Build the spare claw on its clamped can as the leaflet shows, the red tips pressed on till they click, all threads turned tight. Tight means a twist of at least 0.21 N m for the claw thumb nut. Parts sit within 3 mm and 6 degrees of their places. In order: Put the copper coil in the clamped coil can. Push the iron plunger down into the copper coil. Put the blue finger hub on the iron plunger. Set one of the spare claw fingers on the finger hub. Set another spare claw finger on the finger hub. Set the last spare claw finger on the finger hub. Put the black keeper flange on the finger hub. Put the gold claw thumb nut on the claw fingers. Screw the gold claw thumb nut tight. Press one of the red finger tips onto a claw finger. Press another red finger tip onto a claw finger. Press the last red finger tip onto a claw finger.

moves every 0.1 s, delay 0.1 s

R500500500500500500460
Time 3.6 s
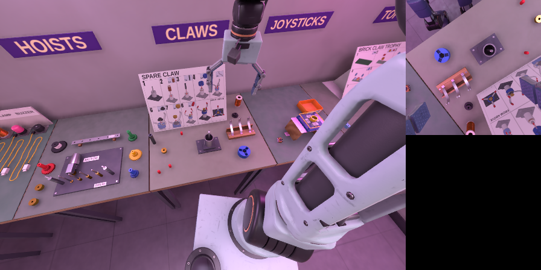C556 R525587355500600499401500511138e537498271

R503502502500500500460
R507505506500499500460
R514511513500498500460
R521516519500498500460
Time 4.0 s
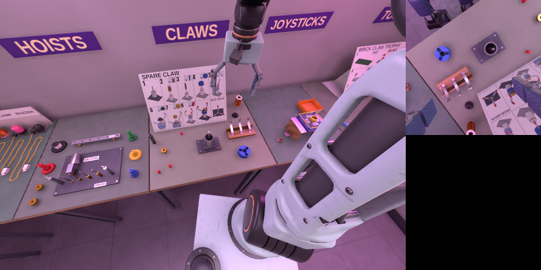C556 R527589357500600499401500510115e537498272

R527522525500497500460
R530525531500496500464
R531527534500495500500
R530528535501494500500
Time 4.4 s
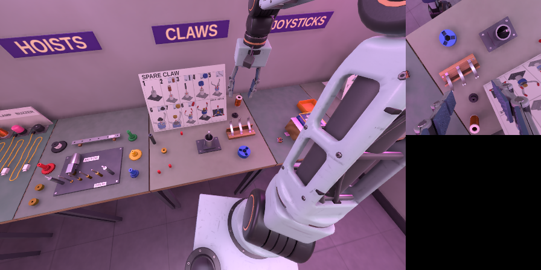C556 R537597367500600499400500506064e543501284

R528529537501494499500
R525528538501494499500
R521528540501494500500
R518528542501494500500
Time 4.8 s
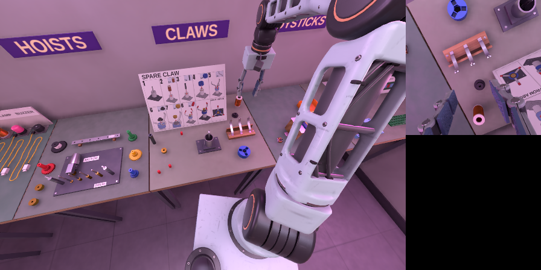C556 R551611385500600498400500496058e550510301

R511529544501494500500
R505528546501494499500
R501528547502494499500
R498529546502494500500
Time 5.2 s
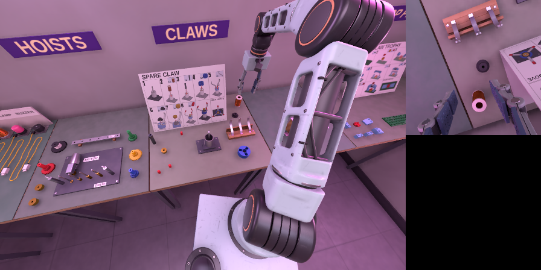C556 R555622402500600498401499488058e555526319

R497530541501495500500
R497530534501497499500
R498526523501498499500
R499518510
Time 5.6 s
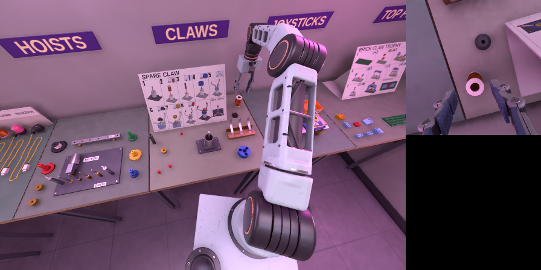C556 R555635419500600498402500481058e553546334

R499510503502499500500
hold
hold
hold
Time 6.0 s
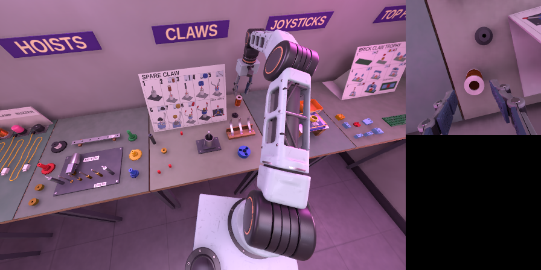C556 R555641422500600500402500480058e553551337

hold
R499503499
R499507499499500501500
R499513499
R499517500
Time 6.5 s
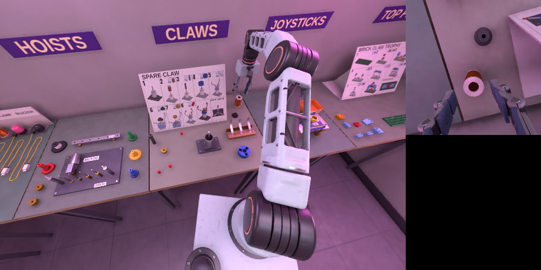C556 R554642422500600499402500480058e553551337

R499515499
R500510500
hold
hold
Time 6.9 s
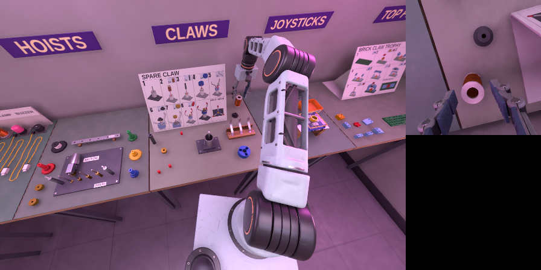C556 R554648421499600499402499480058e553554338

R500500500500500500468
hold
hold
hold
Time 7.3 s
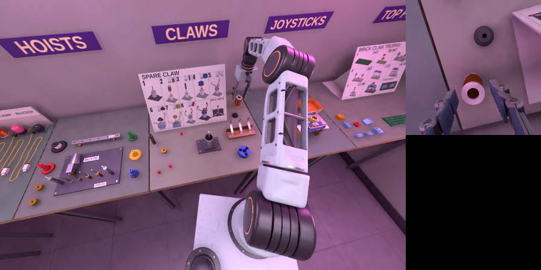C556 R554648422499600499402499480050e553554338

hold
hold
hold
hold
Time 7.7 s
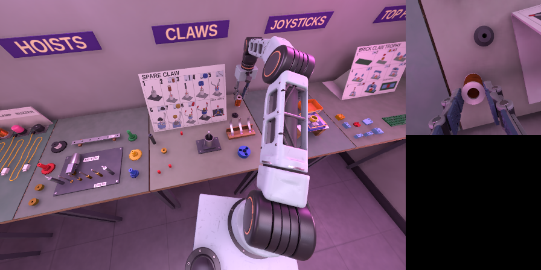C556 R554648422499600499402499480036e553554338

R499494500
R498488498
R494478490
R488471481
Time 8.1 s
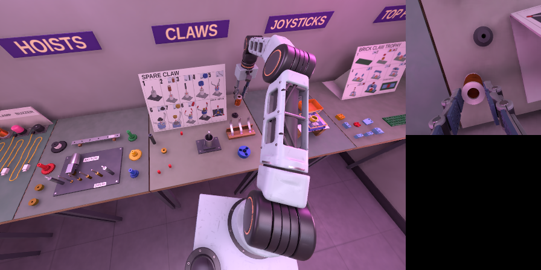C556 R554646421499600499402499480036e553552337

R482467472e499457476
R478469464e498455471
R475473460
R474475459
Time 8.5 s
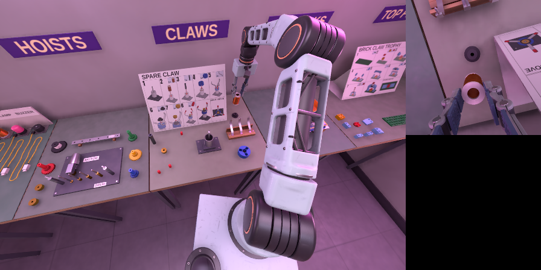C556 R546634410500600500402500480036e552534327

R473477459
R474479459
R473480458
R473481458
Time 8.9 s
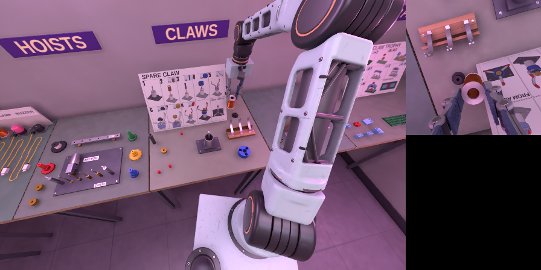C556 R535624392500600500402500480036e548518312

R473481458
R473482458
R473483458
R472484457
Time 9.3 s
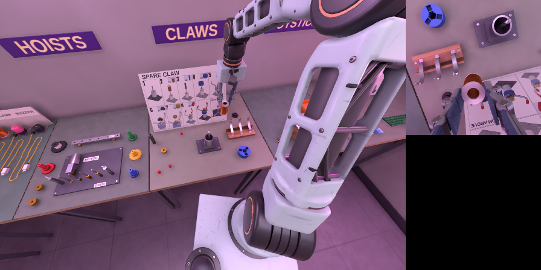C556 R525617375500600500402500480036e542507297

R472485458
R473487460
R477493465
R483499473
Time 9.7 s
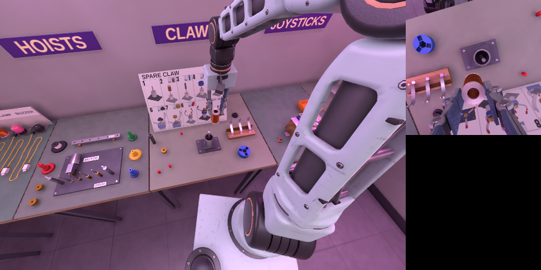C556 R511610355500600500402500480036e536500280

R489504485
R495507494
R499505499
hold
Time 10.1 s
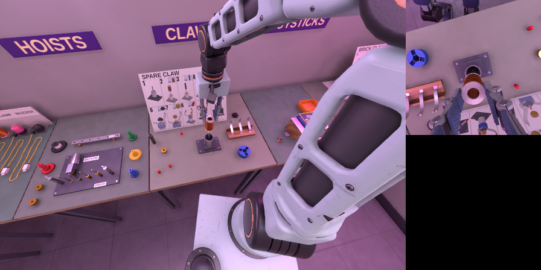C556 R506611347500600499402500480036e535499276

hold
R500503500
R500508500501500499500
R499516499501500497500
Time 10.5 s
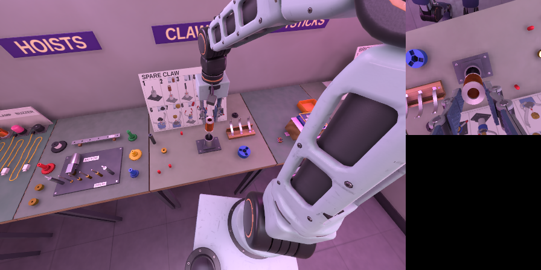C556 R506612347500600499402500480036e535499276

R498522499501500496500
R498526500501500496500
R498526500
R499519500501501499500
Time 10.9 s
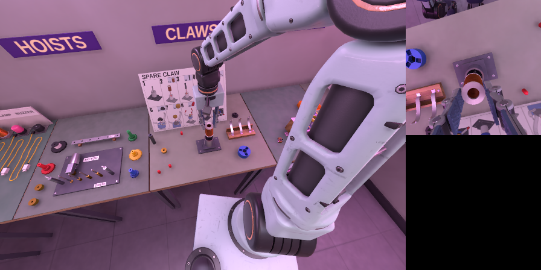C556 R506623346506600500402506480036e534501282

R499511499
R500506499500500499500
R500504500
R498502500
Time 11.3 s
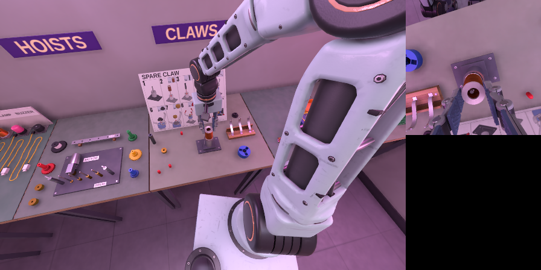C556 R506628346507600501402507480036e534502286

R497500500
R499501500500500501500
R501502500500500503500
hold
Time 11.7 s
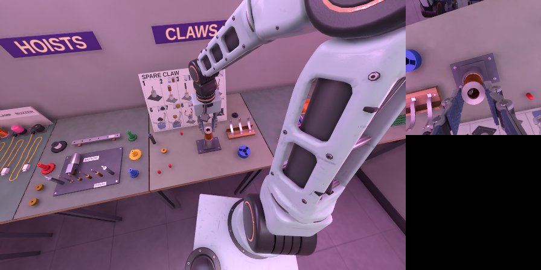C556 R505629346506600500402506480036e533502287

hold
hold
hold
R501505501499500502500
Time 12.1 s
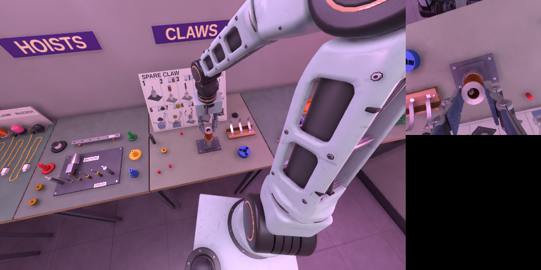C556 R505629346505600501402505480036e534502287

R502512501499500504500
R502521501499500504500
R502526501500500503500e507508520
R501523501
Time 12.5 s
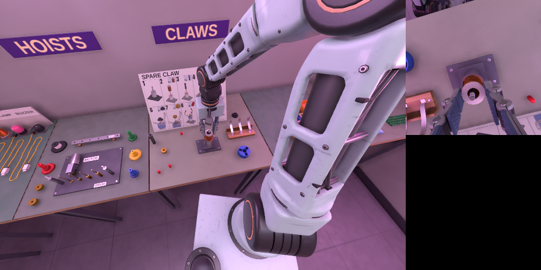C556 R506636347501600499402500480036e535504291

R500515500
R500506500
R500501500
hold
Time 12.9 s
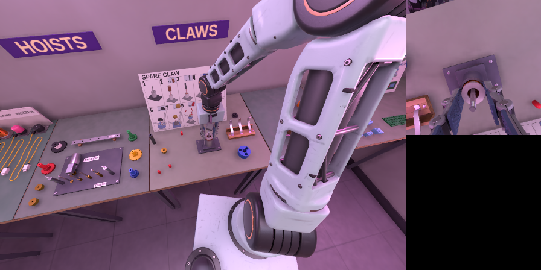C556 R506642347500600500402500480036e536507297

hold
R500501500500500500512
hold
hold
hold
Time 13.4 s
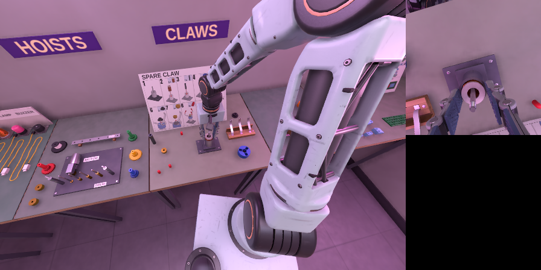C556 R506642347499600500402499480047e536507297

hold
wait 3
R500493500
R500485500
R498473500
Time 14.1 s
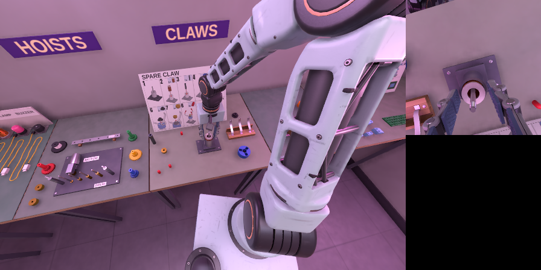C556 R506641347500600499402500480048e536506296

R495463500
R487456501
R477455501500500500490
R465465501
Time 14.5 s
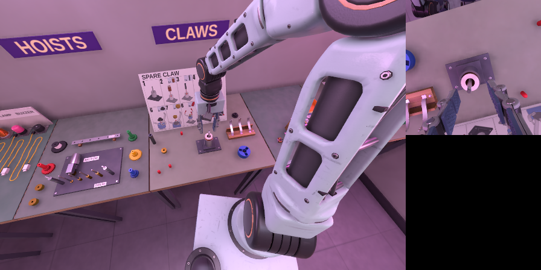C556 R504626347500600500402500480048e536502286

R456478502499500500500
R449491503
R446501503
R446510503
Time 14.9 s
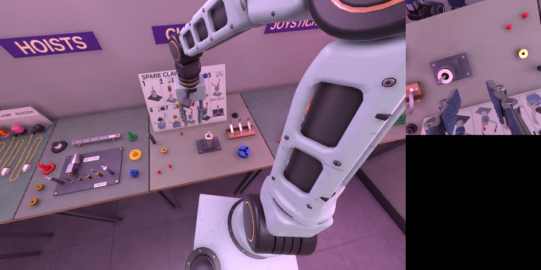C556 R489615348500600499402500480047e531502287

R447516503
R447519502
R448519502
R448521502
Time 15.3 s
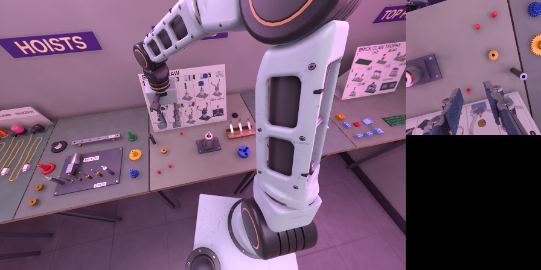C556 R463621349501600499402500480038e521509300

R450523503
R457524503
R465524502501500501500
R479520501e486516511
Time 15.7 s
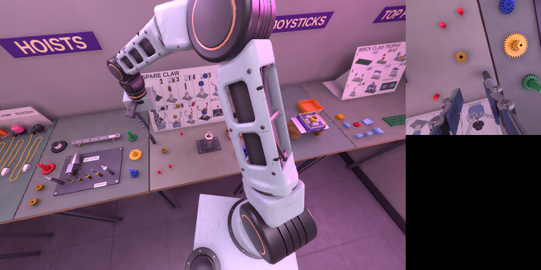C556 R441631350501600499402500480038e507520309

R492514500
R499507501
hold
hold
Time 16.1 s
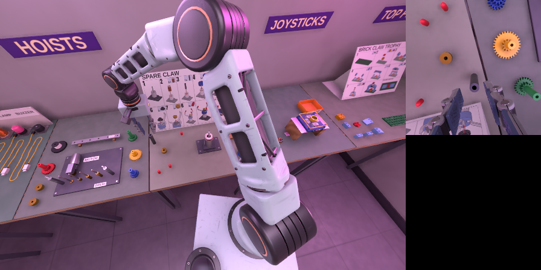C556 R435638350500600499402500480038e503525313

hold
R500504501
R499508502
R499513502500499500500
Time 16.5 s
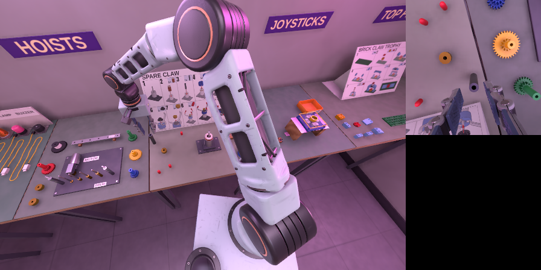C556 R435638350500600500402500480038e503526313

R499517501
R500515500
R500510500
R500504500
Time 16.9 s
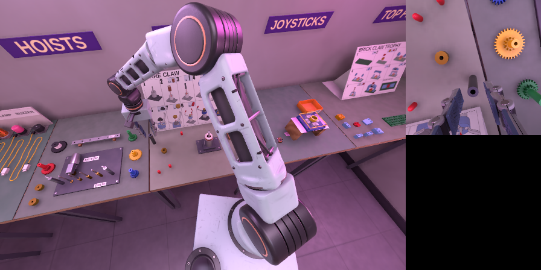C556 R435645351500600500402500479038e501528315

hold
hold
R500500500500500500470
hold
hold
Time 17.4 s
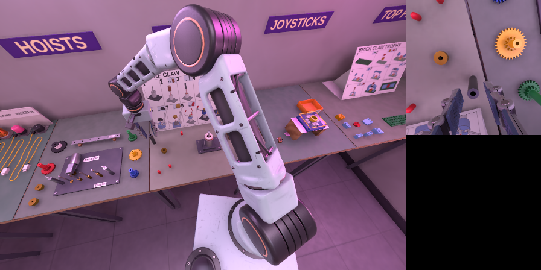C556 R435646351500600500402500479038e501529315

hold
hold
hold
hold
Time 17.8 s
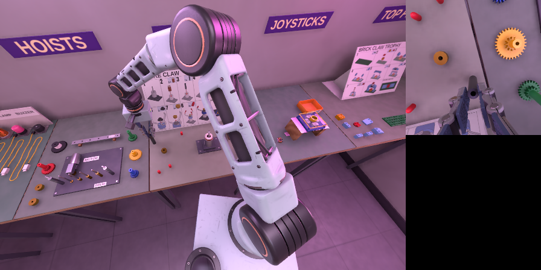C556 R435646351500600500402500479017e501529315

hold
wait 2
R501495500
R504489500
R513481499
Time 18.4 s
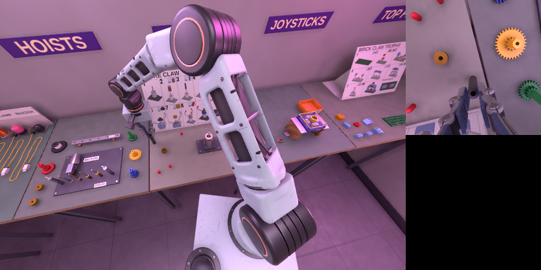C556 R435645351500600500402500479017e501529315

R523476498
R533472498
R540472498
R544473498
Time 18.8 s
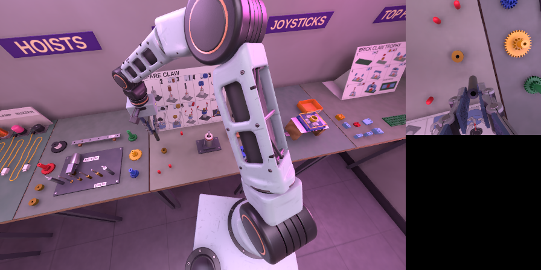C556 R445635350499600500402499479017e509520310

R544474497
R544476497
R546476498
R545476498
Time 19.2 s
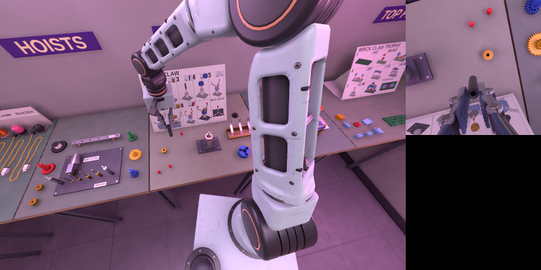C556 R461625349499600500402499479017e522509300

R545477497
R546478497
R547479498
R546481498
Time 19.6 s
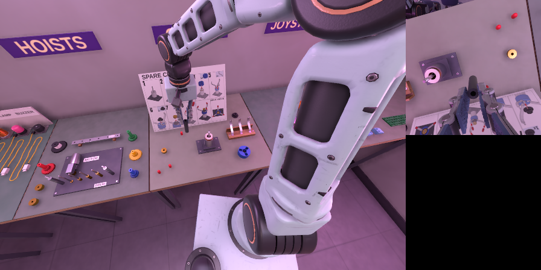C556 R484614348499600500402499479017e531502286

R543484498
R536490498
R527497498
R515504499
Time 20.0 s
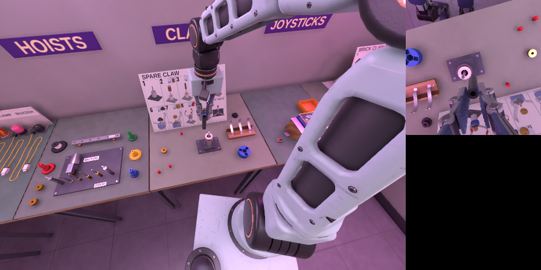C556 R502607347499600500402499479017e534499275

R506507500
R502505501500500499500
hold
R500500500
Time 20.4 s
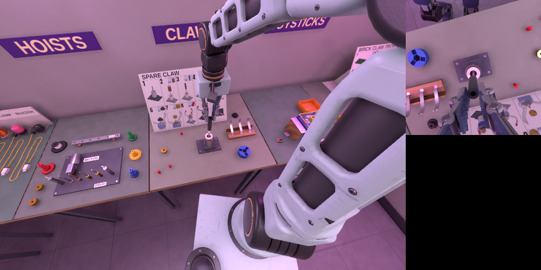C556 R507609347500600500402500479017e535499274

hold
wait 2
R500503500
R500507501
R500509501
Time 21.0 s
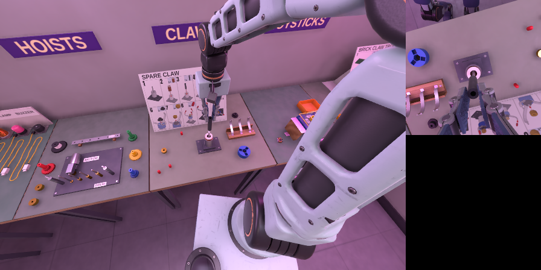C556 R507610347500600500402500479017e535499275

R499508500
R499505500
hold
hold
